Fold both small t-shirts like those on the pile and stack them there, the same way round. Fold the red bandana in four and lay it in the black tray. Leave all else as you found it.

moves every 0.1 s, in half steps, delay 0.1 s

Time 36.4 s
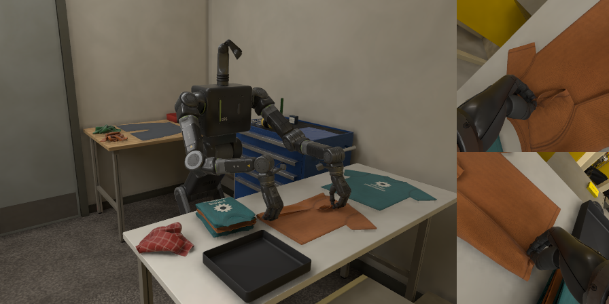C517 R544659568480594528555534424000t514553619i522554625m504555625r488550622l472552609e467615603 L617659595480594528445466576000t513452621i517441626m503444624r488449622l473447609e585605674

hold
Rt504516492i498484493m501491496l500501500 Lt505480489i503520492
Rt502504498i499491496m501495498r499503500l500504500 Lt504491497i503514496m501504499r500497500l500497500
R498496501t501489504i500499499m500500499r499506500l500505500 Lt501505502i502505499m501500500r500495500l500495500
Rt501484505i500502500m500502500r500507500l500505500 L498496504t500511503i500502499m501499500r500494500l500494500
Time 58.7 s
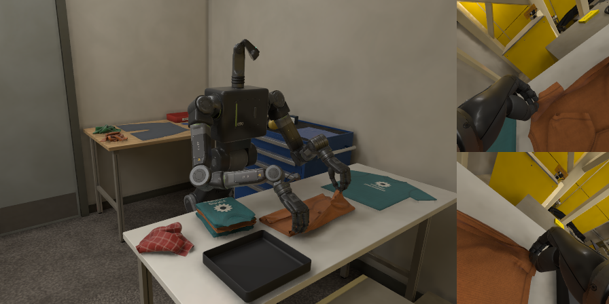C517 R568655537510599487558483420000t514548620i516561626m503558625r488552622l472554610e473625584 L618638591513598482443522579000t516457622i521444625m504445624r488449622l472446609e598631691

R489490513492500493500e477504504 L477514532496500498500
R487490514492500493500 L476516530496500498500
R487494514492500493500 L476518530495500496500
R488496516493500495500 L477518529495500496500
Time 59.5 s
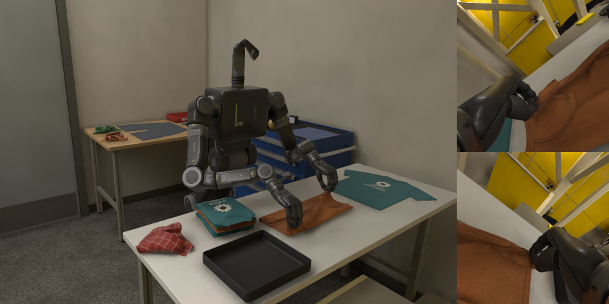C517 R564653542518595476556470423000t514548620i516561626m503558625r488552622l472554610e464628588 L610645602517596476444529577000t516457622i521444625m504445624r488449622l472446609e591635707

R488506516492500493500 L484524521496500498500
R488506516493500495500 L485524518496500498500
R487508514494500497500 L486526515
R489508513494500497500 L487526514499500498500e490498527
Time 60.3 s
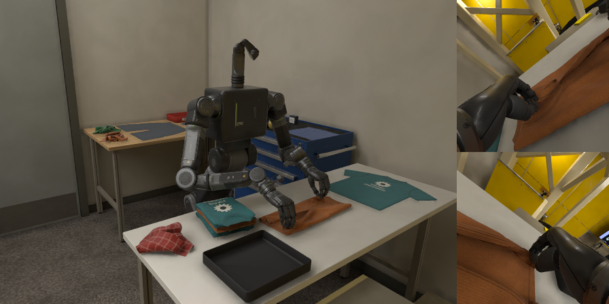C517 R560657547524591467554460426000t514548620i516561626m503558625r488552622l472554610e457631596 L605655608520594473444533576000t516457622i521444625m504445624r488449622l472446609e585635717

R494508506497500499500
L498504501
hold
hold
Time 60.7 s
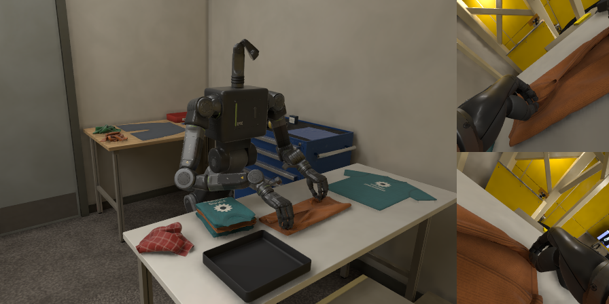C517 R559658548525591466553458427000t514548620i516561626m503558625r488552622l472554610e456632597 L604657609520594472445534576000t516457622i521444625m504445624r488449622l472446609e584635718

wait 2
R501500497 L501498497
R502500496
L501500497
hold
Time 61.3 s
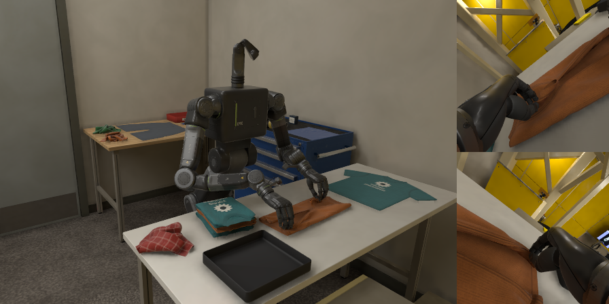C517 R559658548525591466553458427000t514548620i516561626m503558625r488552622l472554610e456632597 L604657608520594472445534576000t516457622i521444625m504445624r488449622l472446609e584635718

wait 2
R500500500499500498500 L502498496
R502500499 L505498493
R501500497496500498500 L508498491
R502500496496500498500 L509500488
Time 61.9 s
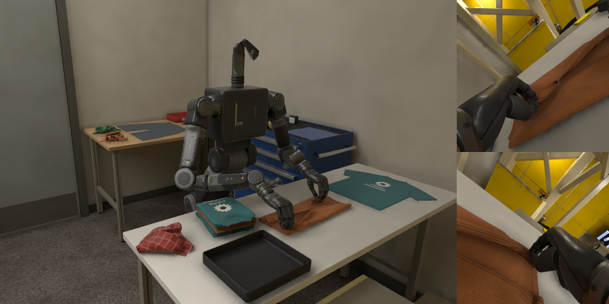C517 R559659548525590465553457427000t514548620i516561626m503558625r488552622l472554610e456632597 L605657608520594472445534576000t516457622i521444625m504445624r488449622l472446609e584635717

R502500496496500498500 L509498488
R502500496496500498500 L509498488
R501500495496500498500 L507498489
L507498492
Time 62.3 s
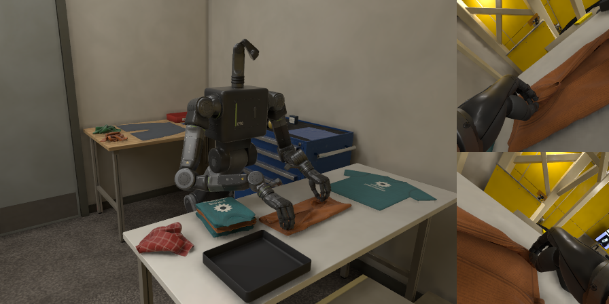C517 R560659547527589463552454428000t514548620i516561626m503558625r488552622l472554610e456632598 L607657605520594472444534576000t516457622i521444625m504445624r488449622l472446609e585635715

L503498494
hold
hold
hold
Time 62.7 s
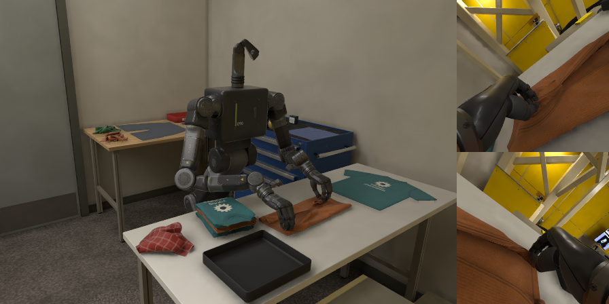C517 R560659547527588462552453428000t514548620i516561626m503558625r488552622l472554610e456632598 L607657604520594472445534576000t516457622i521444625m504445624r488449622l472446609e586635714

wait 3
R498498501t505520490m501491496 L500498500i500507498m500501500
R498498504t503508497i504484495m501495498r500503500l500503500 L499498503t500498500i500503499m500499501r500497500l500497500
R498498504t502493502i504494498m501499499r500506500l500505500 L498496504t499505501i500499499m500497501r500493500l500494500
R498496504t501487504i503498499m501501500r500507500l501506499 L498496504t499508502i500497500m500496501r500492500l500494500
R496496505t499483504i501502499m500505500r500507500l500506500 L498496504t499511502i500494500m500494501r500492500l500493500
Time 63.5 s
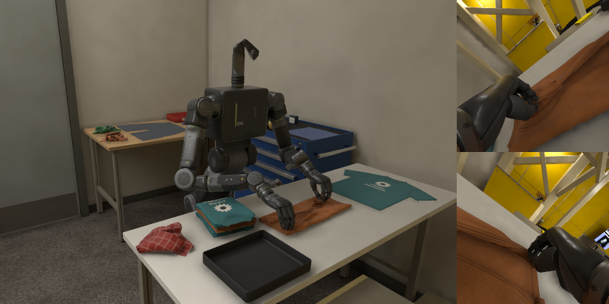C517 R559658547527588462552453429001t515541622i520558625m504557625r488557622l473558609e456633599 L607656605520594472445534576004t515461623i521443625m504442625r488443622l472441609e585635714

R496498505i501503500m500504500r500504500l500505500 L498498504t500506501i500496500m500497500r500496500
R496498505t500493500i500506500m500505500r500505500l500507500 L498496504t500506500i500495500m500495500r500495500l500494500
R498498504t500499500i500502500m500502500r500502500l500504500 Lt500502500i500499500m500498500r500498500l500497500
R498496504t500497500i500505500m500505500r500505500l500506500 L499496503t500505500i500495500m500495500r500495500l500495500
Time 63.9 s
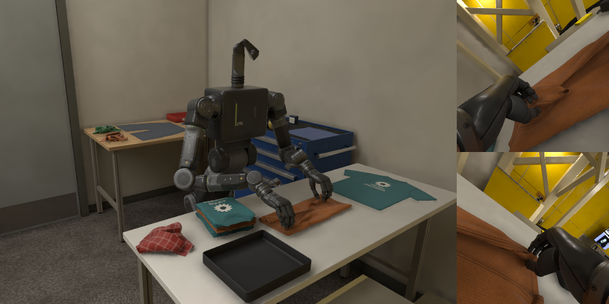C517 R559658548528588462552453429019t515530624i521563625m504563625r488563622l473566609e455633599 L606656606520594472445534576017t515469624i521437625m504437625r488436622l472435609e585635715

R498498504t500498500i500503500m500502500r500503500l500503500 L498498504t500502500i500498500m500498500r500498500l500498500
R496498505t500495500i500506500m500505500r500506500l500505500 L498496504t500506500i500494500m500494500r500495500l500494500
R496496505t500498500i500502500m500502500r500502500l500502500 L497496502t500502500i500498500m500498500r500498500l500498500
R493494508504500502500t500496500i500503500m500504500r500504500l500504500 L495492503503500501500t500504500i500496500m500496500r500496500l500496500
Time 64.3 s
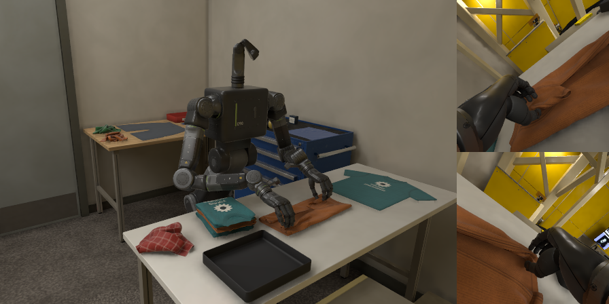C517 R558657549527589462552453428027t515526625i521568625m504568625r488569622l473570609e454633600 L606655606520594472444534576027t515474624i521432625m504432625r487432622l472430609e585635716

R490492510507500505500t500498500m500502500r500502500l500502500 L492490507504500502500i500498500m500498500
R489490513511500507500t500497500i500503500m500503500r500503500l500503500 L492486507506500503500t500503500i500497500m500497500r500497500l500497500
R488486516512500509500e497492483 L493484508507500505500r500498500
R489484518515500510500t500497500i500503500m500502500r500502500l500502500e501492481 L493478508508500507500t501502500i500498500m500498500r500498500l500498500
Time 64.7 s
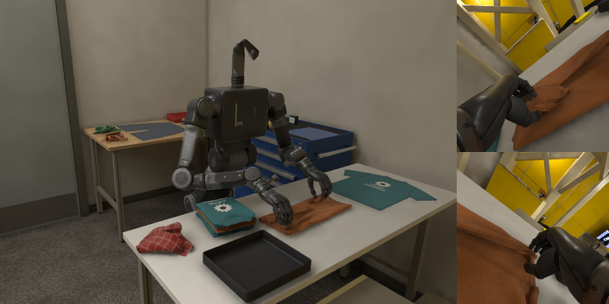C517 R555656552523592468554460426033t515523624i521571625m504571625r488571622l473573609e453632598 L604653608518595476444530577033t514477624i521429625m504429625r487429622l472427609e586635715

R490482519516500512500m500502500r500502500l500502500e505492481 L494476510508500507500t501502500i500498500m500498500r500498500l500498500
R493478520516500512500 L497472511511500507500
R493476520516500512500t500498500i500501500m500502500l500502500 L500470512511500507500t500502500r500499500l500498500
R495474519516500512500m500501500r500501500l500501500 L502468511511500507500m500499500r500499500
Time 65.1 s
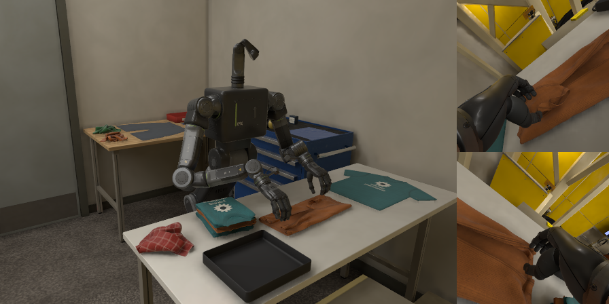C517 R553652557516596478556473422037t514521624i521573625m504573625r487573622l472576609e455630594 L603648610513598482443522579036t515479624i521427625m504427625r487427622l472425609e589635712

R496470516516500512500i500501500m500501500l500501500 L503466510511500507500t500502500i500499500m500499500r500499500
R496468514516500512500 L505466509511500507500t500501500
R497468511515500510500r500501500l500501500 L507466508509500508500t500501500m500499500r500499500
R497472511512500509500 L507470508508500507500e526492476
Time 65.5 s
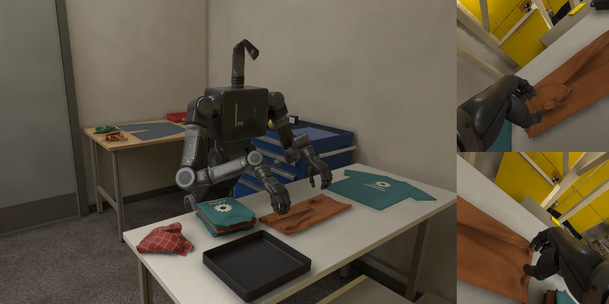C517 R552646560509599488558485420039t514520624i521574625m504574625r487574622l472576609e459629591 L604642613508599489442513580039t515480624i521426625m504426625r487426622l472424609e592634707

R498476508509500508500 L508474507507500505500
R499484505 L505484504506500503500
R501492502504500502500 L503490501
hold
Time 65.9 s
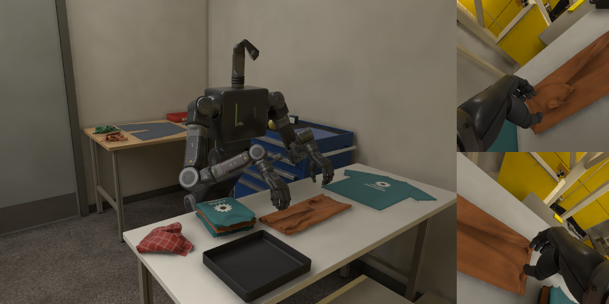C517 R552643561505600493559491419039t514520624i521574625m504574625r487575622l472577609e462629589 L605638614505600493442508581039t515480624i521426625m504426625r487425622l472424609e596633704

hold
hold
R504500491501500502500 L499502494501500502500
R510500481505500504500 L498506489505500504500
R514502471507500505500 L498508485507500505500
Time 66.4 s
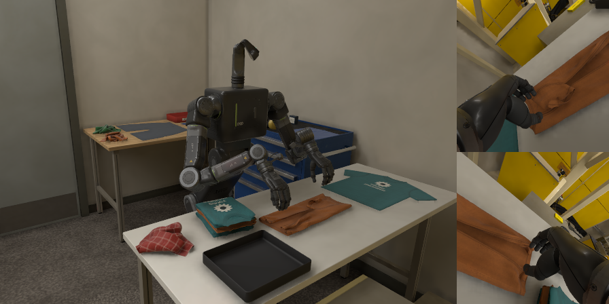C517 R552643560504600494559492419039t514520624i521574625m504574625r487575622l472577609e464628588 L605638613504600494441508581039t515480624i521426625m504426625r487425622l472424609e596633702

R517504469510500506500 L500512484508500507500
R517506469510500506500 L499514482509500508500
R515510470511500507500 L498518485511500507500
R514514471509500508500 L497520488511500507500
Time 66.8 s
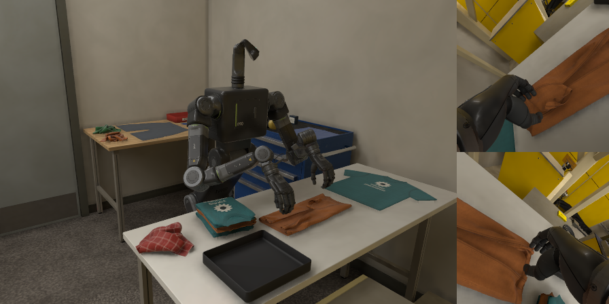C517 R555644555501600500559499419039t514520624i521574625m504574625r487575622l472577609e468627586 L605641611500600499441501581039t515480624i521426625m504426625r487425622l472424609e596633698

R513514474509500508500 L497522490511500507500
R511518480511500507500 L498524492511500507500
R509520483511500507500 L498526492511500507500
R506522487511500507500 L497528495511500507500
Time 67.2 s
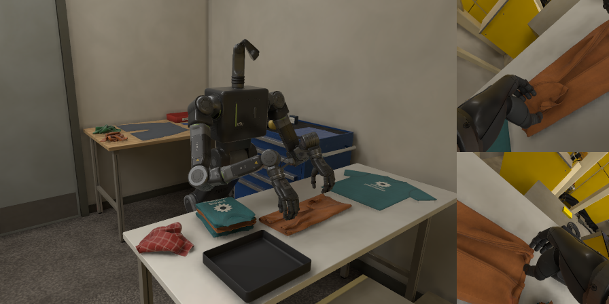C517 R558648550494599508559510420039t514520624i521574625m504574625r487575622l472577609e475624583 L604646608494600508441490580039t515480624i521426625m504426625r487425622l472424609e595633693

R505520493508500507500 L496528498509500508500
R501522497506500503500 L497526499506500506500
R498524501504500502500 L497526502
R497526502 L496526505
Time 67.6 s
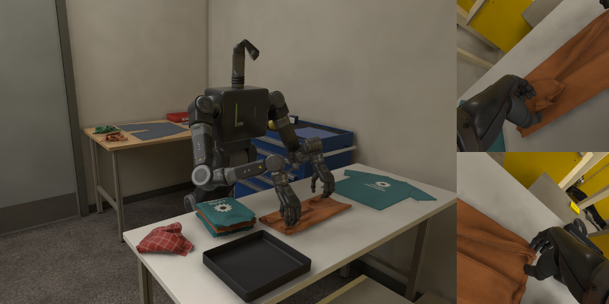C517 R559653549490599514558517420039t514520624i521574625m504574625r487575622l472577609e476624583 L603652608490598514442483580039t515480624i521426625m504426625r487425622l472424609e594633692

R498524504 L495524507
R497516506 L496514509
R493506508e487500501 L493506508
R491500512 L492500509
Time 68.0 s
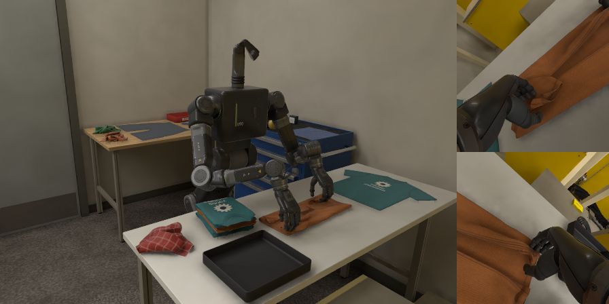C517 R558657550490598515558518420039t514520624i521574625m504574625r487575622l472577609e475625584 L603656609490599514442483580039t515480624i521426625m504426625r487425622l472424609e593634695

R489500513 L488500511
R488500516 L487500514
R487500517 L487500514
R485500518 L487500517
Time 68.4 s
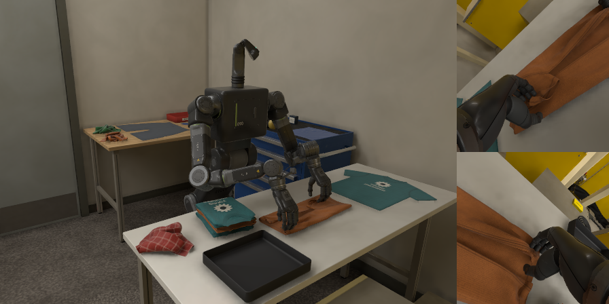C517 R556658552490598514558518420039t514520624i521574625m504574625r487575622l472577609e473626585 L601656611490599514442483580039t515480624i521426625m504426625r487425622l472424609e592634698

R485500518 L487500517
R486500520 L487500517
R484502521 L485500518
R484500521 L483500519
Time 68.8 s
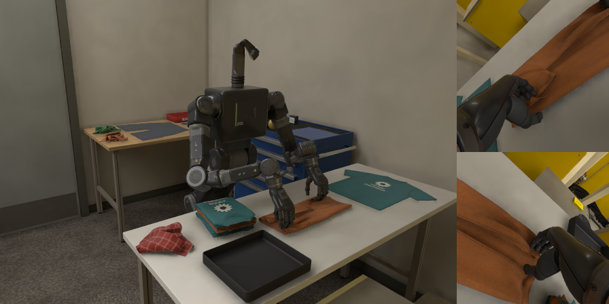C517 R554658555490598514558518420039t514520624i521574625m504574625r487575622l472577609e470627586 L598657614490599513442483580039t515480624i521426625m504426625r487425622l472424609e591635700

R484500521 L483502519
R487500521 L485502518
R486500520 L487500517
R488498516 L489498513
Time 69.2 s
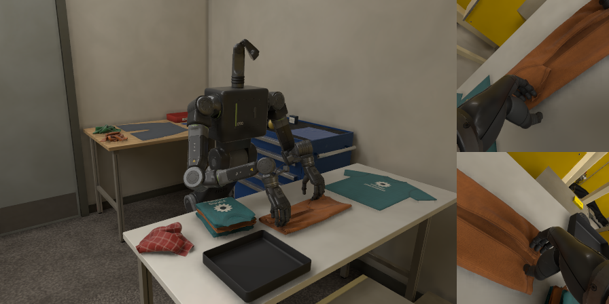C517 R550658560490598514558518420039t514520624i521574625m504574625r487575622l472577609e466628588 L595657618490599514442483580039t515480624i521426625m504426625r487425622l472424609e589635704

R492496514 L490496510
R493492511 L493490508
R493488511 L495486507
R493482508 L497484506
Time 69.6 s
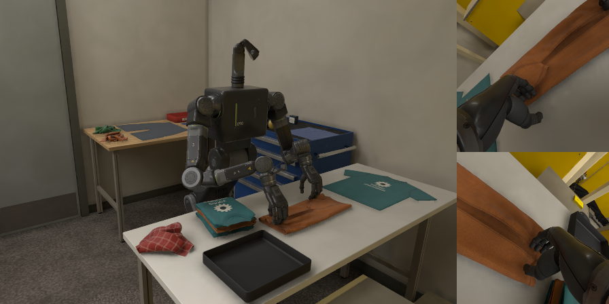C517 R549657563490598514558518420039t514520624i521574625m504574625r487575622l472577609e465628589 L593656620490599513442483580039t515480624i521426625m504426625r487425622l472424609e589635706

R496482509 L496482505
R499482505 L498480504
R499484505 L497482502
R499488503 L498488501
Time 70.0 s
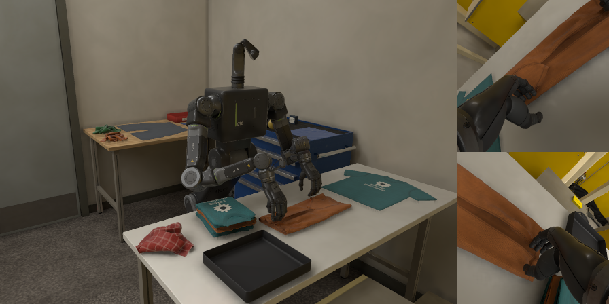C517 R548654564490598514558518420039t514520624i521574625m504574625r487575622l472577609e465628589 L593653621490599514442483580039t515480624i521426625m504426625r487425622l472424609e589635705

hold
hold
hold
R498496501499496498500 L499496491500504500500
R497494502499490498500 L499492482500510500500
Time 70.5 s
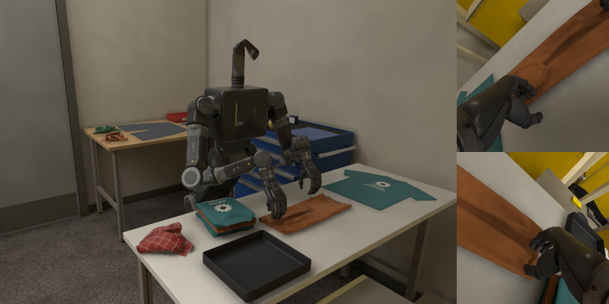C517 R548653565490598514558518420039t514520624i521574625m504574625r487575622l472577609e465628589 L592652621490599514442483580039t515480624i521426625m504426625r487425622l472424609e589635704

R495494503498486497500 L498488473499514498500
R495494503498484497500 L497488471497516499500
R495492503498484497500 L496488470497516499500
R495492503499482498500l500499500 L495486468497518499500
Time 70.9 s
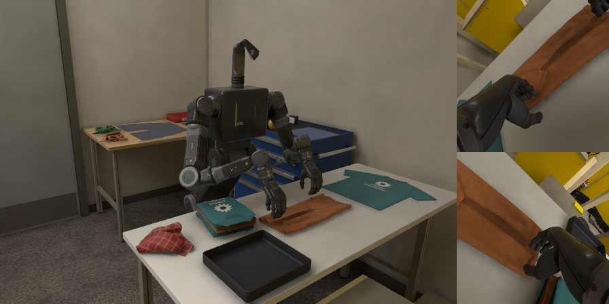C517 R547652565490599512566515426039t514520624i521574625m504574625r487575622l472577609e462627588 L592650616492599514450484585039t515480624i521426625m504426625r487425622l472424609e592634699

R495492503498482497500 L496486465496518500500
R493492504498482497500 L495486464496520500500
R493492504496480498500 L492486463495520499500
R493490504496478498500i500499500r500499500 L491486461496522498500
